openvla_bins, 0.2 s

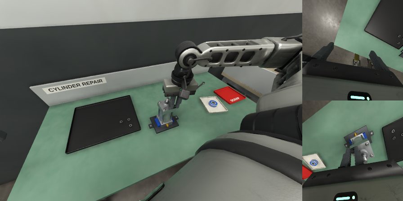R 101 20 432, 0 71 70, -99 8 -8, 12. L -409 105 213, 0 71 71, 84 -38 39, 110. Base. Head -33 45. Camera 478, 0 -71 -71

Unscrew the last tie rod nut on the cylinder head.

129 128 128 128 75 75 0 128 128 128 128 128 128 255 128 128 128 128 128
